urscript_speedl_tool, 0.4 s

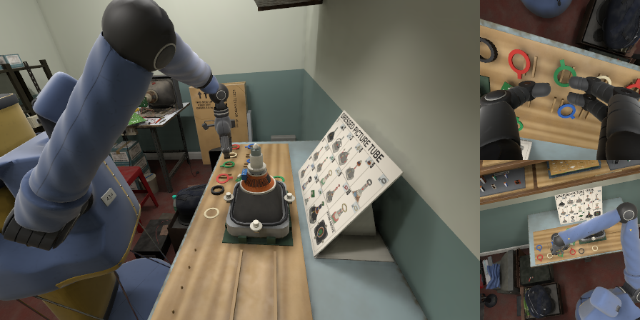R -94 444 882, 1 100 0, -7 0 100, 28, tips 0 -27 158, 15 23 159, -15 23 159. Base. Camera 522, -4 48 88, 100 8 0

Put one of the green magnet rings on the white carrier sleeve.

speedl(in_tool([-0.002, -0.002, 0.000, 0.00, 0.00, 0.00]), a=5)
rq_move(229)
set_thumb([0.000, 0.012, -0.001])
set_index([0.000, -0.015, -0.001])
set_middle([0.000, -0.016, 0.001])
set_base([0.000, 0.000, 0.000])
